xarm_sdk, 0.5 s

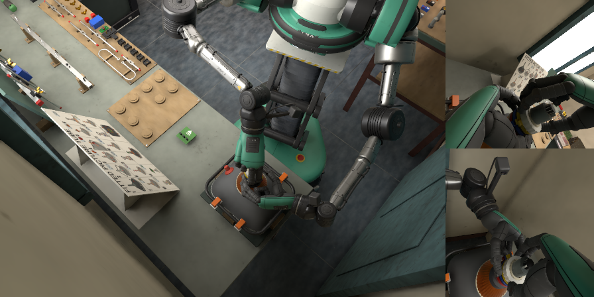R 555 11 264, 0 -1 -100, 93 36 0, 42, tips 15 19 124, 24 76 126, 6 76 125, -10 41 58, -21 40 53. L 559 17 236, -61 -79 -9, -79 59 19, 44, tips 15 -18 124, 23 -77 126, 7 -77 125, -10 -43 56, -22 -42 50. Base. Camera 932 95 1152, -40 -19 -90, -42 91 0
right.set_servo_cartesian([554.8, 11.0, 263.6, -179.8, 0.3, 111.4])
right.set_gripper_position(374)
right.move_thumb(14.6, 18.9, 124.0)
right.move_index(24.2, 76.3, 125.6)
right.move_middle(6.2, 75.9, 125.2)
right.move_ring(-9.5, 40.8, 57.7)
right.move_little(-21.2, 40.3, 52.7)
left.set_servo_cartesian([559.4, 17.1, 236.1, 115.1, -78.2, -62.4])
left.set_gripper_position(392)
left.move_thumb(14.8, -17.9, 124.1)
left.move_index(23.5, -76.8, 125.6)
left.move_middle(7.0, -77.5, 125.3)
left.move_ring(-10.1, -43.3, 55.5)
left.move_little(-22.1, -42.1, 50.5)
base.move(0.0, 0.0, 0.0)

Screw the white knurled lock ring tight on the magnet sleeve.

right.set_servo_cartesian([556.0, 12.4, 262.9, -180.4, 0.2, 51.5])
right.set_gripper_position(243)
right.move_thumb(16.7, 36.7, 120.1)
right.move_index(23.0, 65.9, 124.1)
right.move_middle(6.1, 66.7, 122.9)
right.move_ring(-10.5, 41.7, 56.7)
right.move_little(-21.6, 42.1, 50.9)
left.set_servo_cartesian([559.4, 17.9, 235.6, 114.7, -78.0, -62.0])
left.set_gripper_position(262)
left.move_thumb(16.6, -35.8, 120.4)
left.move_index(22.5, -67.2, 123.9)
left.move_middle(6.4, -65.9, 122.3)
left.move_ring(-10.4, -42.7, 55.7)
left.move_little(-21.4, -41.2, 50.9)
base.move(0.1, 0.1, 0.0)
